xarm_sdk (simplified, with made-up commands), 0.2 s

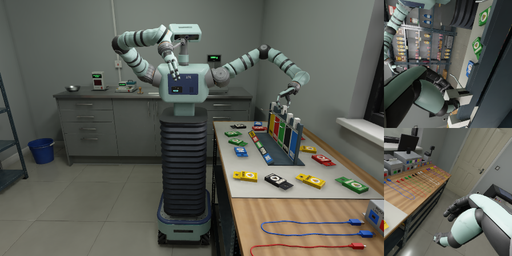R 566 12 431, 2 34 -94, 100 0 2, 34, tips 12 16 104, 18 63 105, 3 63 105. L 287 564 239, 58 -5 -81, 2 100 -5, 15, tips 12 -25 104, 17 -52 105, 3 -53 104. Base. Camera 1501 96 538, -94 -3 -33, -3 100 0
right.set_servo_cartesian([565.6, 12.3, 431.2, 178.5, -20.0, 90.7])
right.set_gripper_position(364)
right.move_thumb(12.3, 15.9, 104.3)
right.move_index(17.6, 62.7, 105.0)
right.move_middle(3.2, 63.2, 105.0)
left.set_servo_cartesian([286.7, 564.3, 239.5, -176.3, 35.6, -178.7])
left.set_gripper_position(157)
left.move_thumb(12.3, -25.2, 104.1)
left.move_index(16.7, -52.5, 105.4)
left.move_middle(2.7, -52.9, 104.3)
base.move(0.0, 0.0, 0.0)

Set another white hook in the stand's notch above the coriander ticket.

right.set_servo_cartesian([565.4, 12.0, 431.3, 178.5, -20.1, 90.8])
right.move_thumb(12.4, 15.6, 104.3)
right.move_index(17.6, 62.4, 105.0)
right.move_middle(3.2, 63.3, 105.0)
left.set_servo_cartesian([286.3, 564.1, 227.5, -176.4, 35.6, -178.7])
left.set_gripper_position(3)
left.move_thumb(13.9, -43.5, 98.0)
left.move_index(16.8, -40.5, 101.3)
left.move_middle(3.4, -46.6, 102.1)
